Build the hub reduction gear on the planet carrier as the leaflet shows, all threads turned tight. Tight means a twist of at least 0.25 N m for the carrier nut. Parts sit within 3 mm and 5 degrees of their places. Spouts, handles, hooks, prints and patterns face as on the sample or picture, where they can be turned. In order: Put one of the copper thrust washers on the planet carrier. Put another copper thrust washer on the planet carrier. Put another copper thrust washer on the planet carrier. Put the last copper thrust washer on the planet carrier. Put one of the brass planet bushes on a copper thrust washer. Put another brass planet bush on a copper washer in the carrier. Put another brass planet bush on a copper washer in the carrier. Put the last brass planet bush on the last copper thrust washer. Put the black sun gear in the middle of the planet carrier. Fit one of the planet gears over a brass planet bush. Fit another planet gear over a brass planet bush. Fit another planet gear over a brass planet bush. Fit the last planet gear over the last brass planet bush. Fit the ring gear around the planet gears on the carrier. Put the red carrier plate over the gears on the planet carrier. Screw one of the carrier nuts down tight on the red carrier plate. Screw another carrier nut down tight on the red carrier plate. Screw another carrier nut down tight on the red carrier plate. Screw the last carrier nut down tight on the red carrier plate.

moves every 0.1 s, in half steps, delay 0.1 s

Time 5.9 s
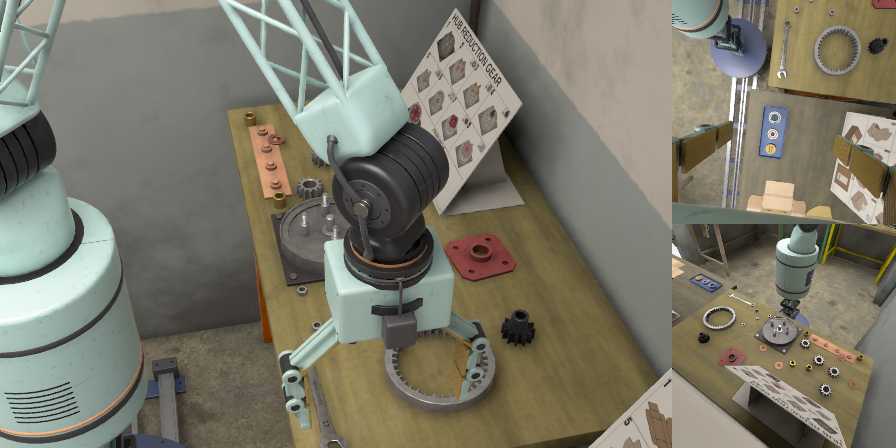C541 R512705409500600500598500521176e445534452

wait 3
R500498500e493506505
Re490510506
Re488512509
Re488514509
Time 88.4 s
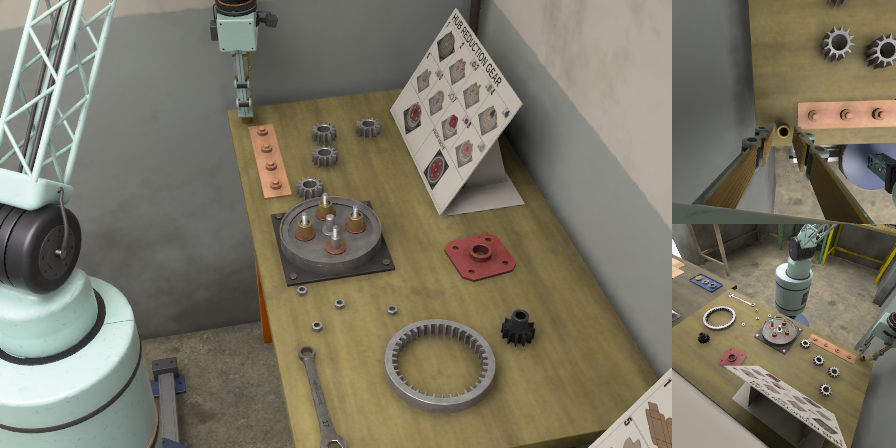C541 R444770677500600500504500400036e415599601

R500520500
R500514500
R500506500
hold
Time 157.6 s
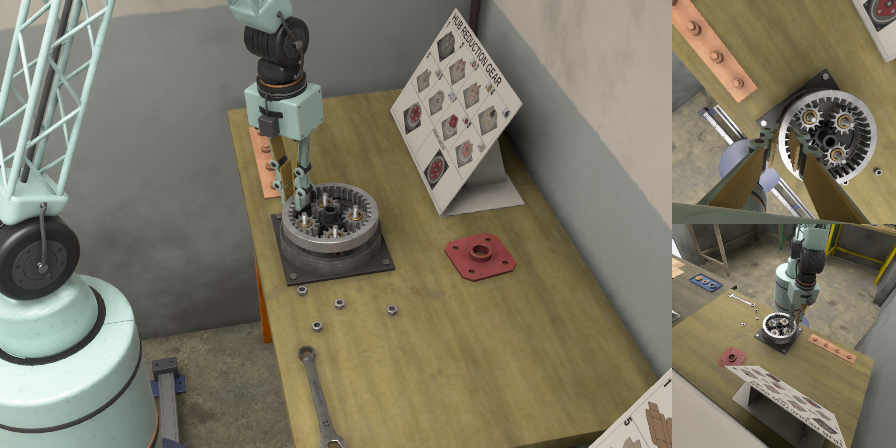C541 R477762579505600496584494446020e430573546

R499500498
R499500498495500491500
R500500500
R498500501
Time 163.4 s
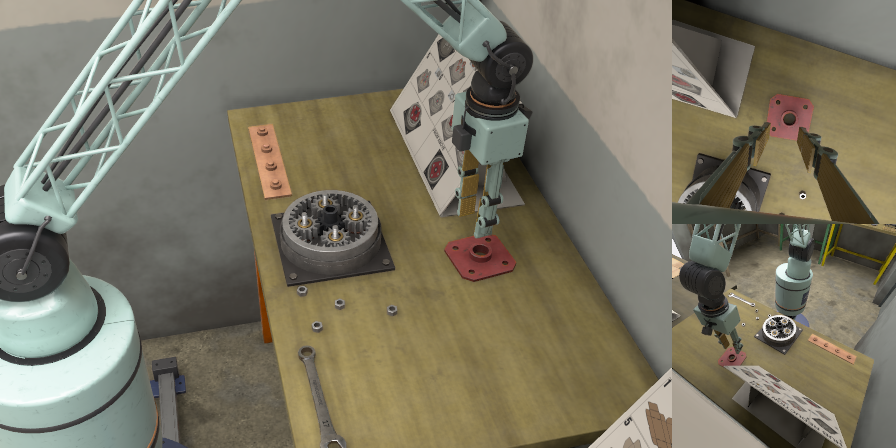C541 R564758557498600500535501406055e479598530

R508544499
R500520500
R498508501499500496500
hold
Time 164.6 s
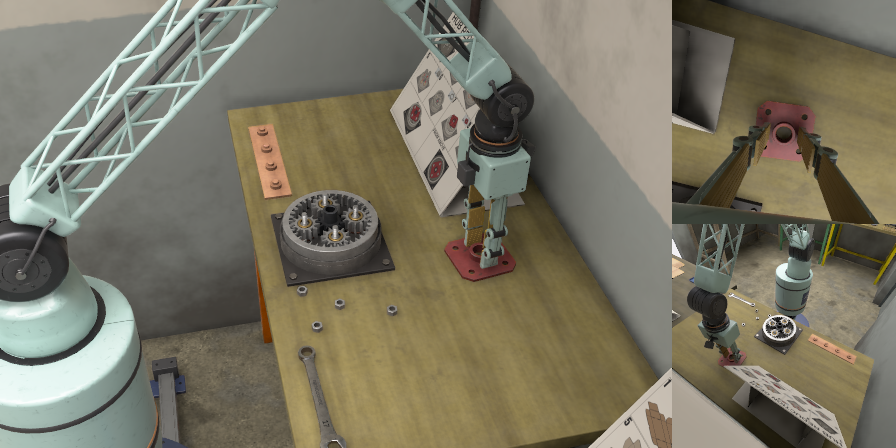C541 R567775556500600500534500406055e488606532

hold
R500500500500502500482
hold
hold
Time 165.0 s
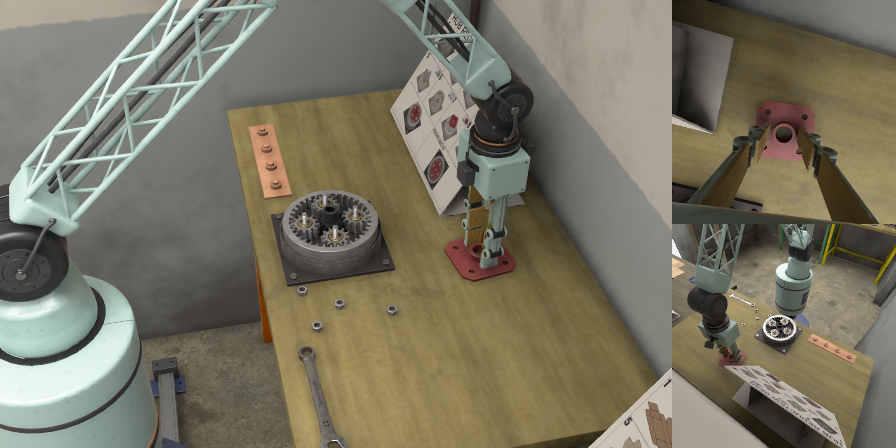C541 R567775556500600500533500406054e488606532

hold
hold
hold
R500500500500498500493
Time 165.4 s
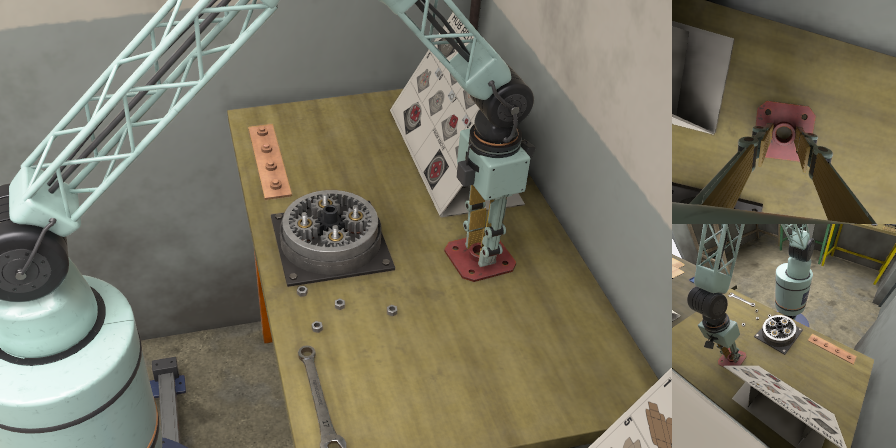C541 R567775556500600500533500406043e488606532

R500500500500498500504
hold
R500500500500500500500
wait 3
R500488500
R500472500
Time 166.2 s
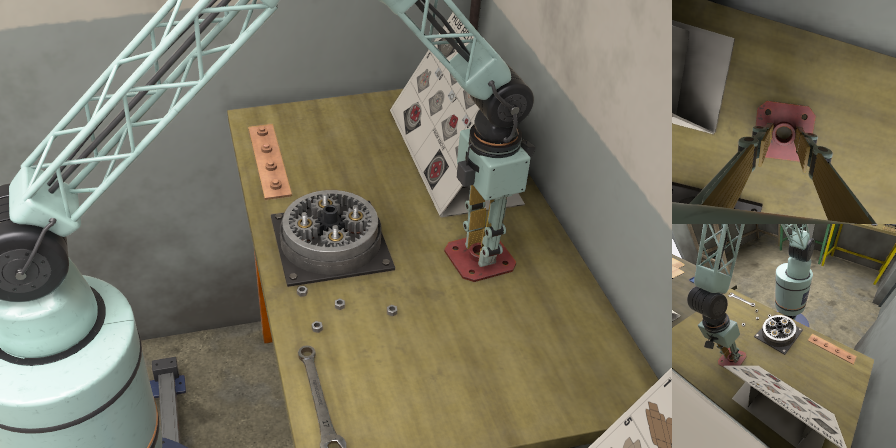C541 R567775556500600500533500406043e488606532

R500444500
R498418501500498500500
R482406503500494500500
R462412506500490500500
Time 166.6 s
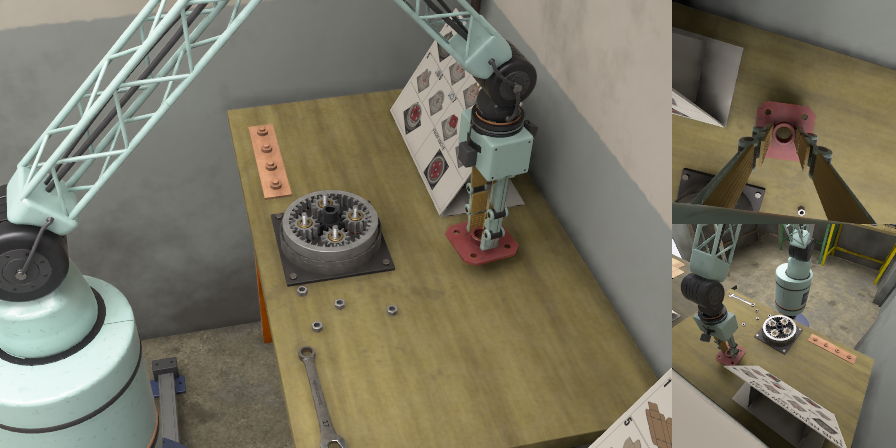C541 R567762556500600500534500406043e482601531

R434434512500484500500
R412456517499480503500
R401476516499474503500
R397486516500468504500
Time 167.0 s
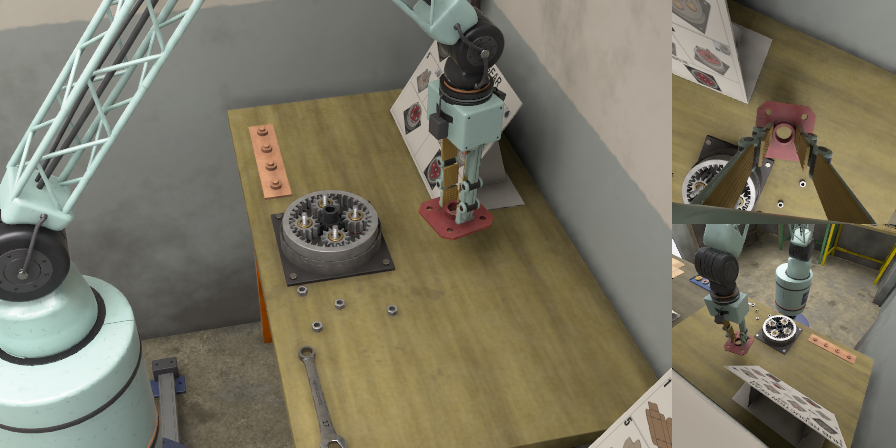C541 R551750559502600500547499412043e467589529

R397492516500466504500
R397494516500466504500
R397496516500466504500
R398498518500468504500
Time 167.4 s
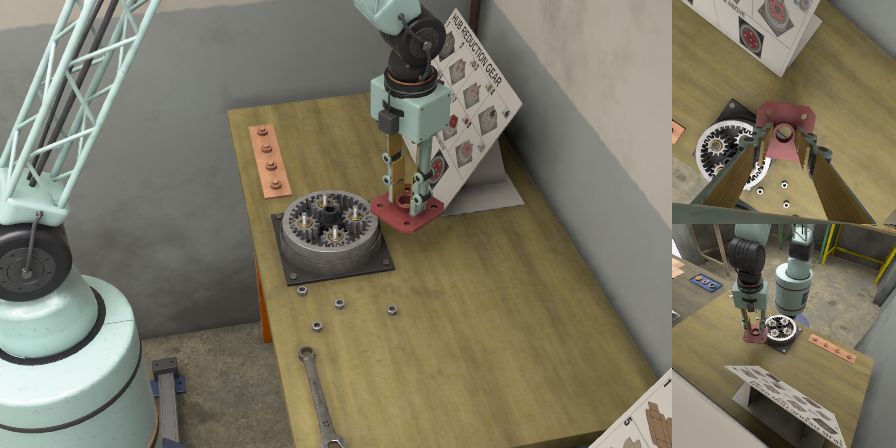C541 R528749562502600500568499427043e453580530

R398498518500472504500
R399496517500476504500
R407498514500482504500
R417504513500488504500
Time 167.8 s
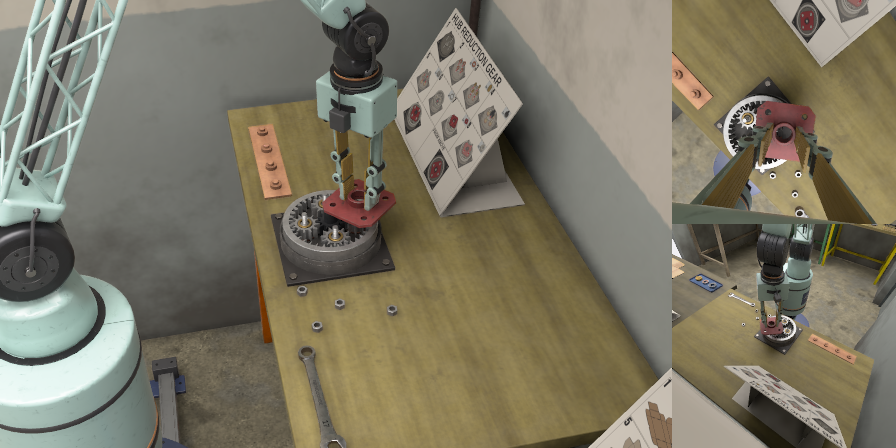C541 R506749566502600500581498442043e439573531

R442512510
R468518506
R487514501
R497504499501500504500
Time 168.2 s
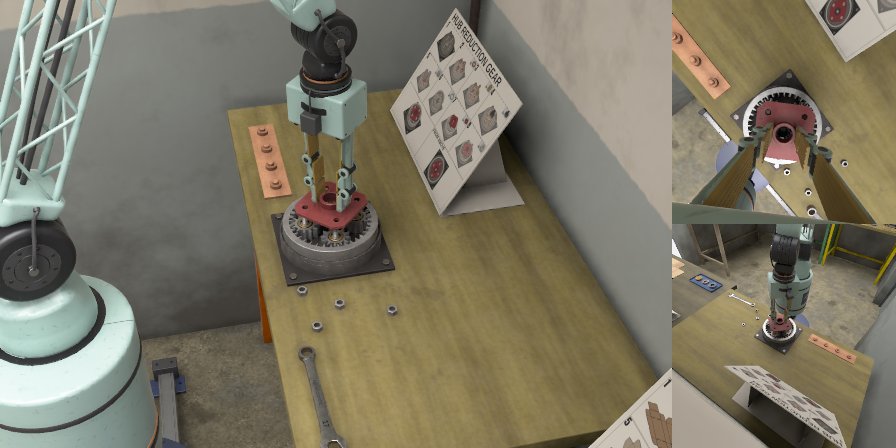C541 R495752568501600499583499445043e434571533

R502496499
hold
hold
R500502500
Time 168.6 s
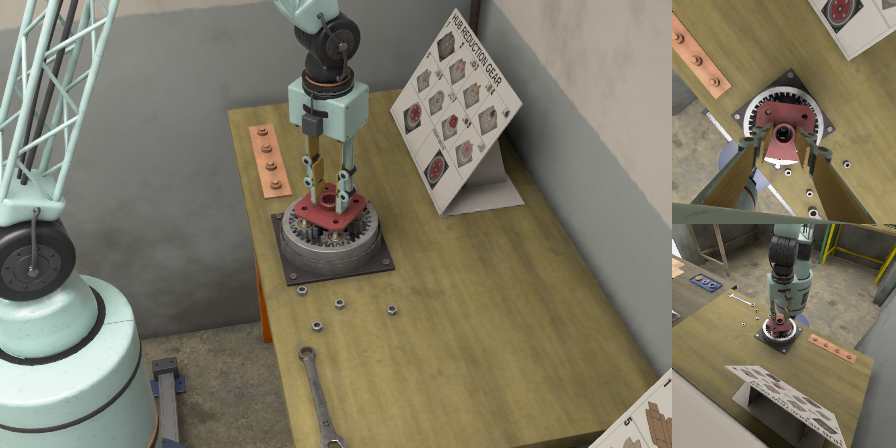C541 R495752568500600500583500445043e435572533

R498506501
R500508500
R500508500
R500508500
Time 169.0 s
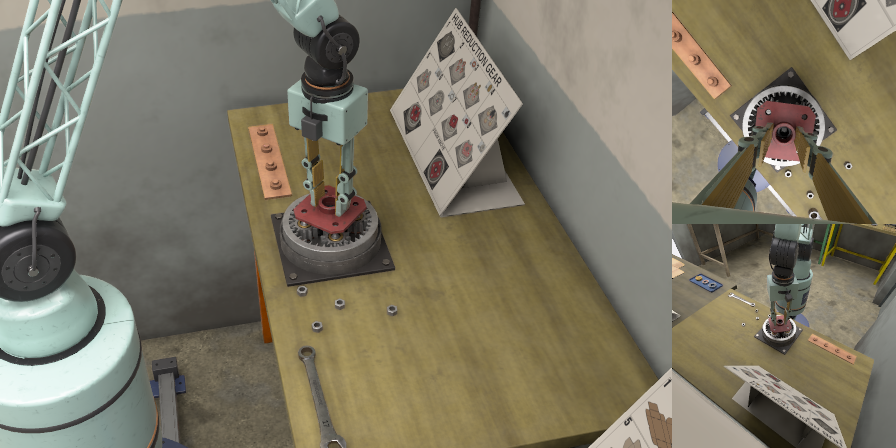C541 R495754568500600500584500445043e436572534

R500508500
R500508500
R500508500
R500506500
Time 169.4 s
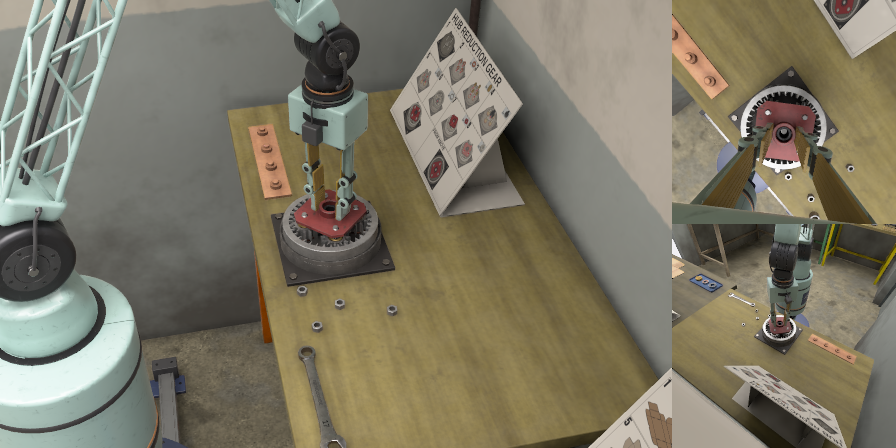C541 R495757568500600500584500445043e438573535

R500506500
R500508500
R500508500
hold
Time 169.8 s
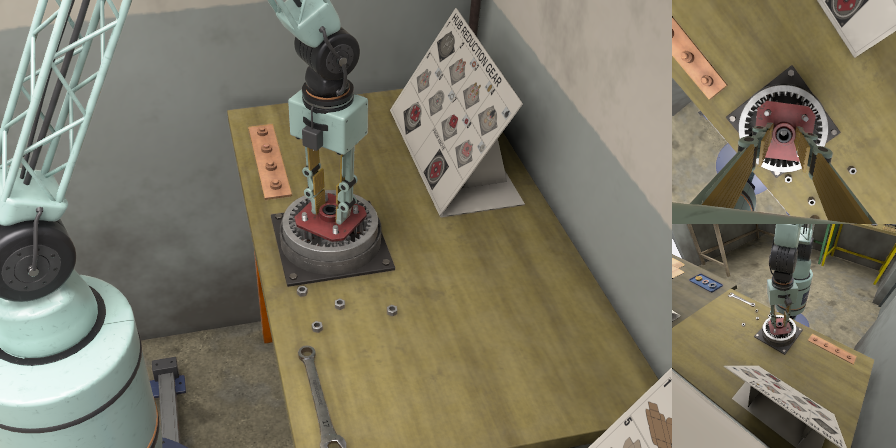C541 R495759568500600500584500445043e440575536

R500496500
hold
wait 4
R500500500500500500511
hold
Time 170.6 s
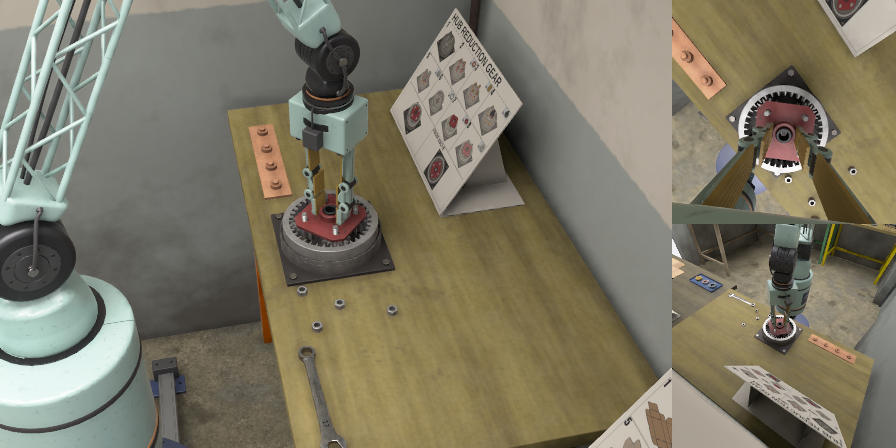C541 R495759568500600500583500445043e440575536

hold
hold
hold
hold
R497480499
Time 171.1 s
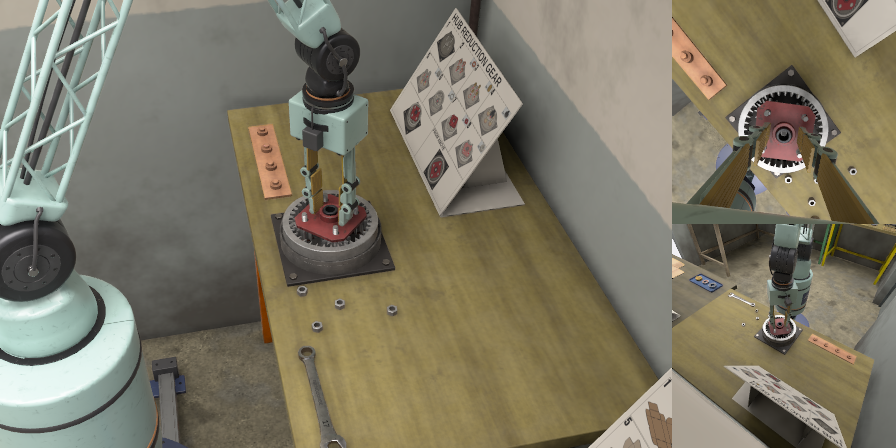C541 R495759568500600500583500445054e440575536

R495462493
R488456468500498500500
R480468441500494500500
R469480420500490500500
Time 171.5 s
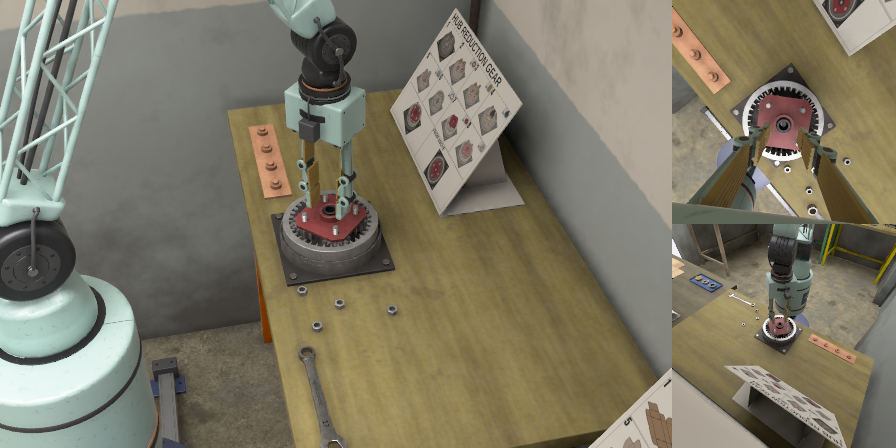C541 R493752563500600500584500446054e435571532

R466494412498486501500
R467502408498482501500
R467504410496480501500
R468524418496480501500
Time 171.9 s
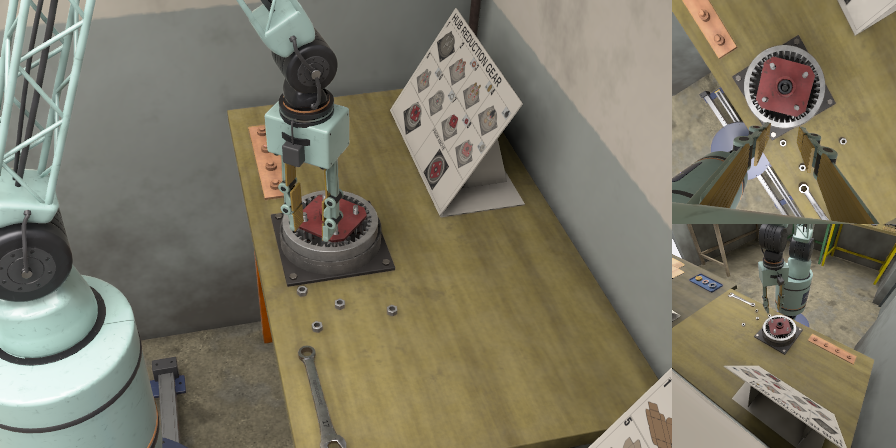C541 R486751544501600502590500456054e428566520

R474548433496482501500
R482564453496488501500
R491568478496492500500
R497556493
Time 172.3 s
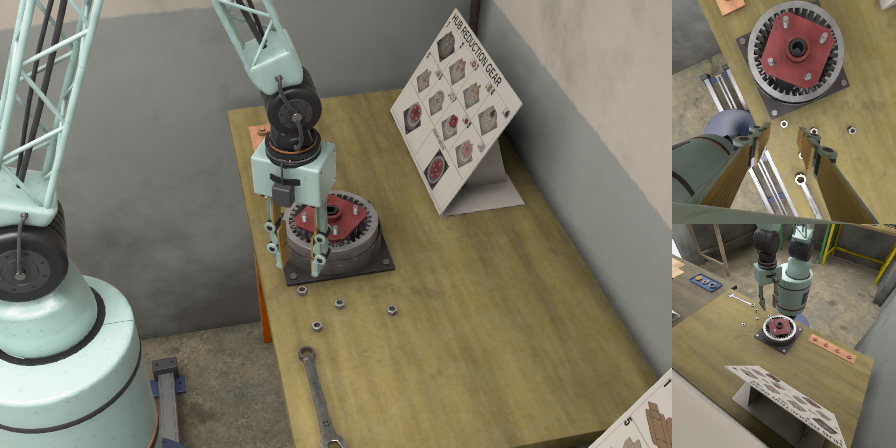C541 R481761531500600502594501467054e433568515

R497538499496498500500
R497518499
R500506500
hold
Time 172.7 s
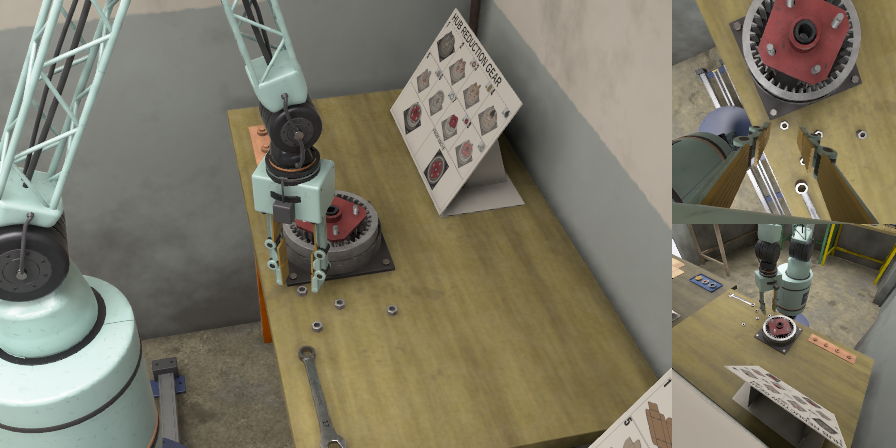C541 R481768531500600500595500469054e443572519

hold
R500500500500500500469
hold
hold
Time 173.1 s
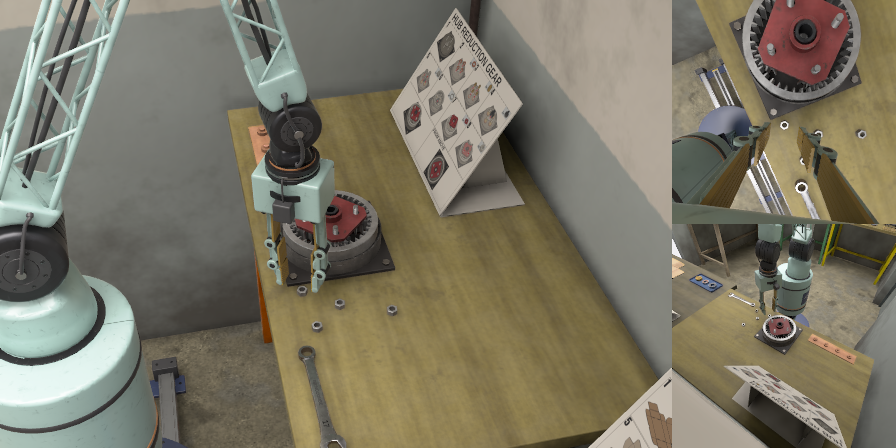C541 R481768531500600500595500469054e443572519

hold
hold
hold
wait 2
R500514500
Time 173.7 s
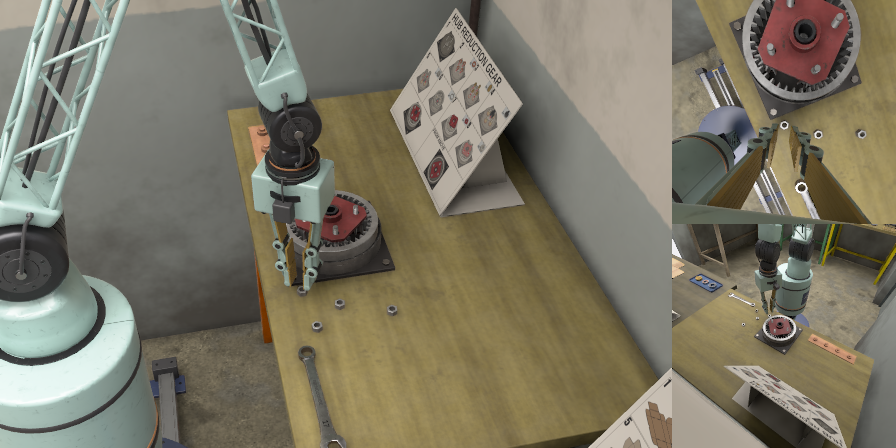C541 R481768531500600500595500469023e443572519

R500528500
R503534501
R500528500
R500522500500500500500
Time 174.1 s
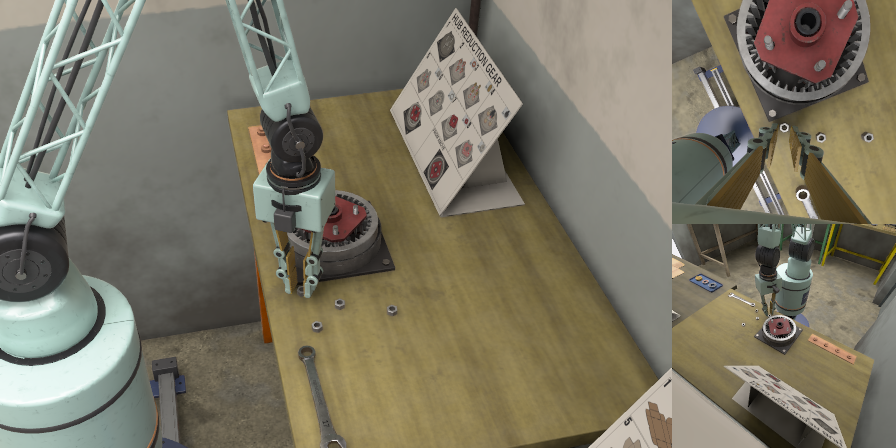C541 R481774531500600500595500469023e448575521

R500514500
hold
hold
R500500500
hold
